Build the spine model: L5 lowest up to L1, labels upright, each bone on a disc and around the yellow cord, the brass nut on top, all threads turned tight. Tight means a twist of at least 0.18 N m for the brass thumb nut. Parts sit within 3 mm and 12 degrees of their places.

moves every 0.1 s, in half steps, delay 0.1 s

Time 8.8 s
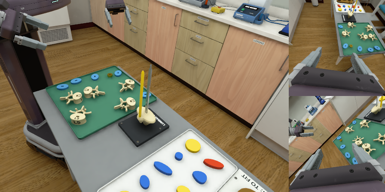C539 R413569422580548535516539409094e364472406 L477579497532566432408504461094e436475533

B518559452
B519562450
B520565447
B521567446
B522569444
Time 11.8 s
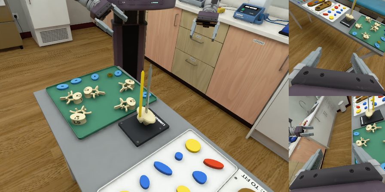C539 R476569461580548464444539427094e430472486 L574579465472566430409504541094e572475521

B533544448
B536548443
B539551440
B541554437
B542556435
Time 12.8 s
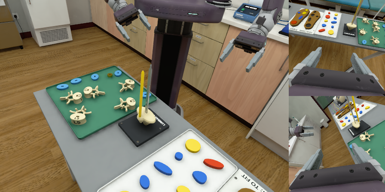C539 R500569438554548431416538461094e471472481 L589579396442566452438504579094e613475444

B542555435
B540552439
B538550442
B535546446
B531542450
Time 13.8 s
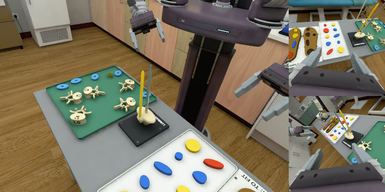C539 R509569415527549417408539493094e496472466 L577579344429566475470504595094e617475383

B508511488
hold
hold
hold
hold
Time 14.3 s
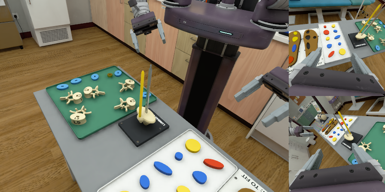C539 R509569414524548416408539495094e499472464 L575579341428566477473504596094e616475376

hold
hold
R493510501510496510500
R484522505519490521500
R471528508527486532500
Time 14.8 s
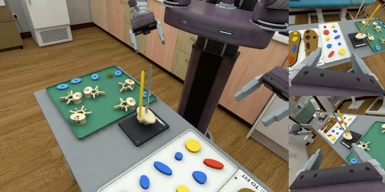C539 R508570413524553419406534495094e500472463 L575579341428566477473504596094e616475376

R459530509533484540500
R456522509533484540500
R459512506530486535500
R468506504522490526500
R478502504513494517500
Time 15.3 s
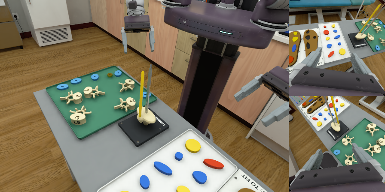C539 R497576415511580441401504486094e509464459 L575579341428566477473504596094e616475376

R490500503507498509500
hold
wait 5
R500498503
hold
hold
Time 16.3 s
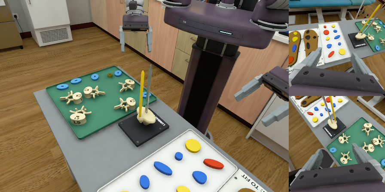C539 R496576415508582444401500485094e510464458 L575579341428566477473504596094e616475376

R501498502
hold
R497500502500500500468
R479510506
R458520507503504500500
R436528509514524502500
R426530509527544502500
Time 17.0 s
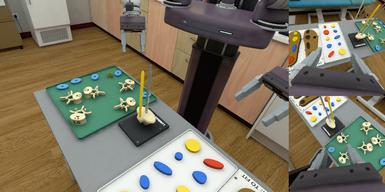C539 R491579416508583444401500486062e506465458 L575579341428566477473504596094e616475376

R425528507533556500500
R426522502532562498500
R426520499526566495500
R429518497522568493500
R432516497518570494500
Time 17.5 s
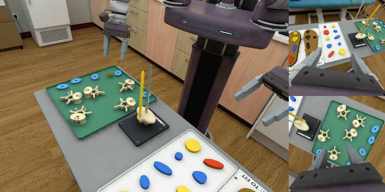C539 R470587417488595470409501541062e496467446 L575579341428566477473504596094e616475376

R434516496512570496500
R435516495506570498500
R434514496503570500500
R433514499498570504500
R434516500497570510500
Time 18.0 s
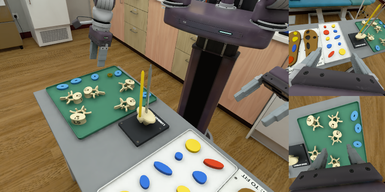C539 R454592416481597487446500584062e486471437 L575579341428566477473504596094e616475376

R435518505497570515500
R439520512497568520500
R444524523498566524500
R450528534502566529500
R457530543506564534500
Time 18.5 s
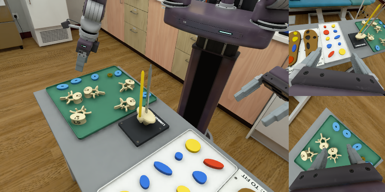C539 R436599419463593504511500599062e486487436 L575579341428566477473504596094e616475376

R465530550510562535500
R468532553515560536500
R468534550520556535500
R471534538522546531500
R474532525521538527500
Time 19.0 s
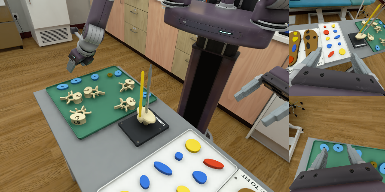C539 R426609432449576540561500579062e485509431 L575579341428566477473504596094e616475376

R485530514515524519500
R495526506509512511500
R500514503
R501504502
hold
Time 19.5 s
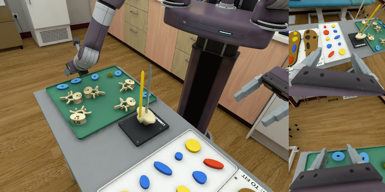C539 R423615434449566555573500568062e484521428 L575579341428566477473504596094e616475376

hold
hold
R497522500500504500500
R497544500500508500500
R498552501500506500500
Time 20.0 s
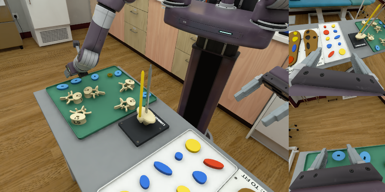C539 R422620434450566557575500566062e483527428 L575579341428566477473504596094e616475376

R500546500
R501526502
hold
hold
hold
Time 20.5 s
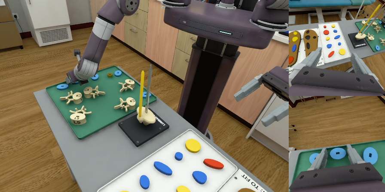C539 R422626434450566557576500566062e483534428 L575579341428566477473504596094e616475376

R501500502500500500484
hold
hold
R501498502
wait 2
R501476502
R504452499500498500500
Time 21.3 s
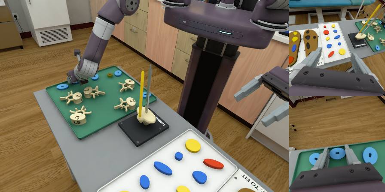C539 R422626434451566557575500566049e483534428 L575579341428566477473504596094e616475376

R514424489495488496500
R528408478492476493500
R550402466491466489500
R567408456493458488500
R578420450494452489500
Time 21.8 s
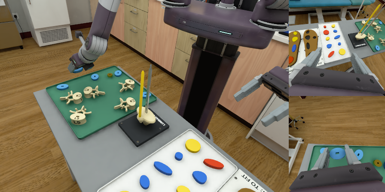C539 R432603427442572539557501582049e492502429 L575579341428566477473504596094e616475376

R584428445495448491500
R589430442499446493500
R588432440500444497500
R588432440500442500500
R589430439501442502500
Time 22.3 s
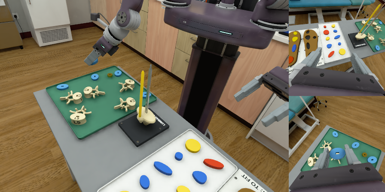C539 R455584411433574506510501600049e512480435 L575579341428566477473504596094e616475376

R590432440500442503500
R589432439499442506500
R594434438499444506500
R597436435498446507500
R599442436495448506500
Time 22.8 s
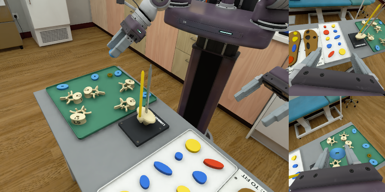C539 R480566395435570471459500591049e529467446 L575579341428566477473504596094e616475376

R598448437495452506500
R590456443495460506500
R578464450494468505500
R557476463497480502500
R538484478
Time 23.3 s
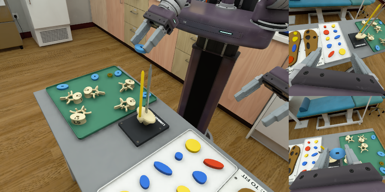C539 R501556381444566450433500574049e536460448 L575579341428566477473504596094e616475376

R520492490
hold
R500498500
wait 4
R500498503
hold
hold
R503502485497500500500
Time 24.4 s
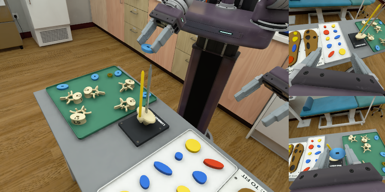C539 R504555380444566449432500574049e537460448 L575579341428566477473504596094e616475376

R510506467e505506461 Le501500502
R516510455
R516510452500498500500
R514510459
R509506473
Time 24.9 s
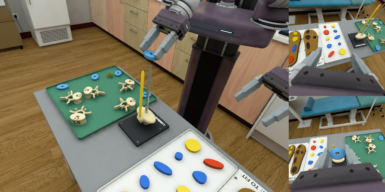C539 R507558369444565449432500574049e538463437 L575579340428566477473504596094e616475377

R504500489
hold
hold
hold
hold
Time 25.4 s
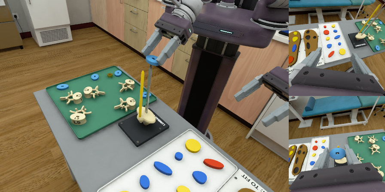C539 R508558367445565448432500573049e538463436 L575579341428566477473504596094e616475377

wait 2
R498500501
R496502498
R493504498
R492504496
R493504498
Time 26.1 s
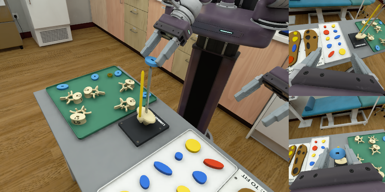C539 R507559366445565448432500573049e538464435 L575579341428566477473504596094e616475377

R497506500
R498508501
R500512503
R500508503
R498504501
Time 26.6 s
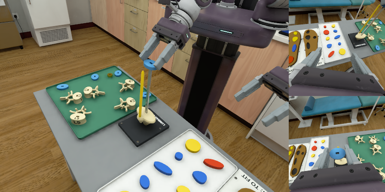C539 R506561365445565448432500573049e538466434 L575579341428566477473504596094e616475377

hold
hold
hold
R498502501
R498514501
R498528501
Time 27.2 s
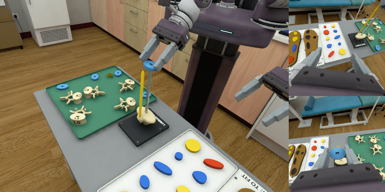C539 R506562365445565448432500573049e538466433 L575579341428566477473504596094e616475377

R498544501
R497574502
R494602499505498496500
R496588498
R496590498
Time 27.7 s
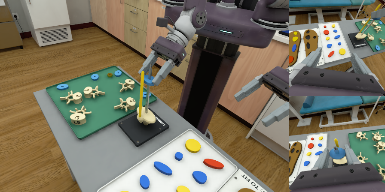C539 R506577365445565448432500573050e538476428 L575579341428566477473504596094e616475377

R496592498
R499590498
R499584498500500500500
R499574498
R499556498
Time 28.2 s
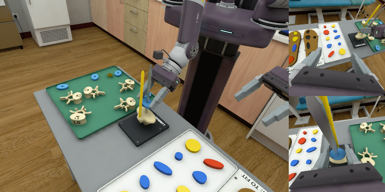C539 R506603365444565448432499573049e538501418 L575579341428566477473504596094e616475377

R499540498
R500524500
hold
R500502500
hold
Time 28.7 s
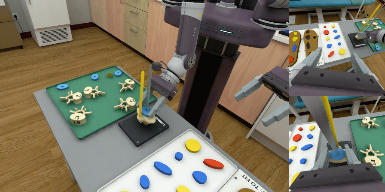C539 R506609365444565448432499573049e538506416 L575579341428566477473504596094e616475377

hold
R500498503
hold
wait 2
R501498502500500500515
hold
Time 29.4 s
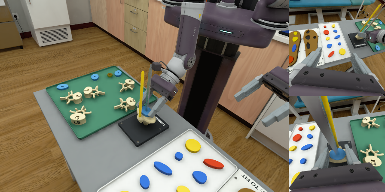C539 R506609365444565448432500573049e538506416 L575579341428566477473504596094e616475377

hold
hold
hold
hold
R515488519500500500497
R527478538499504498500
